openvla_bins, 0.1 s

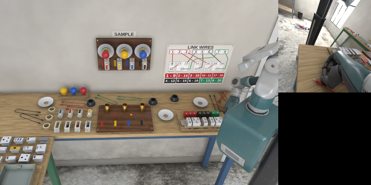R 591 161 1540, 6 88 47, -54 43 -73, 0, tips 17 37 106, 19 54 108, 6 43 74, -10 41 66, -22 39 59. Base. Camera 1916, 3 -78 -63

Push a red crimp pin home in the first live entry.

128 128 128 128 128 128 1 129 131 126 129 126 126 128 128 127 128 128 127 128 128 128 128 128 128
